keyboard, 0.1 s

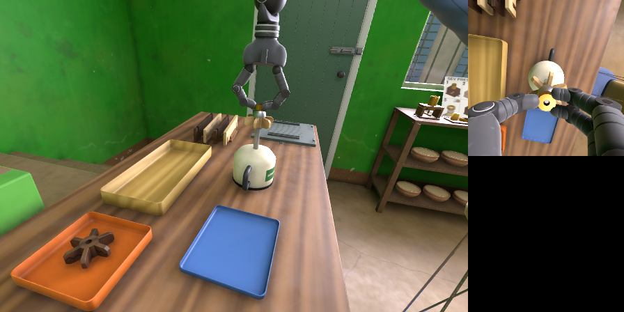R 80 157 624, 0 100 -1, 99 0 -16, 17, tips 0 -22 159, 15 17 160, -15 18 160. Camera 394, 2 45 89, 100 -5 0

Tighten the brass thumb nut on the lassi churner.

> e11 x15
